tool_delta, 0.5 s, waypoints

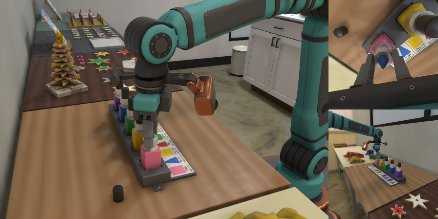R -26 347 555, 0 100 0, 19 0 98, 32. Base. Camera 454, 1 44 90, 100 -2 0

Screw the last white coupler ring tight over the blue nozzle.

R500500501499500631491
